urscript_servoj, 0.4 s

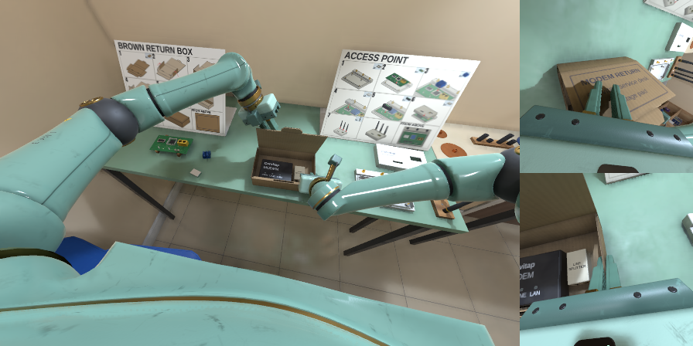R joints 86 26 -124 116 41 -94 -36, 480 -107 845, 74 1 -67, 3 -100 2, 2. L joints 78 26 -73 78 120 -85 -119, 547 47 949, -5 -53 -84, -14 -83 54, 17. Torso joints 329. Base. Camera 138 13 1351, 53 11 -84, 19 -98 0
servoj([1.5002, 0.4504, -2.1587, 2.0273, 0.7136, -1.6323, -0.6208]) # right
rq_move(249) # right
servoj([1.3545, 0.4599, -1.2826, 1.3558, 2.0949, -1.4775, -2.0842]) # left
rq_move(215) # left
set_torso([0.329])
set_base([0.000, 0.000, 0.0000])

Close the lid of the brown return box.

servoj([1.4966, 0.4462, -2.1532, 2.0196, 0.7263, -1.6460, -0.6107]) # right
rq_move(248) # right
servoj([1.2705, 0.4071, -1.2149, 1.3297, 2.0280, -1.4880, -2.5040]) # left
rq_move(139) # left
set_base([0.000, 0.000, 0.0001])
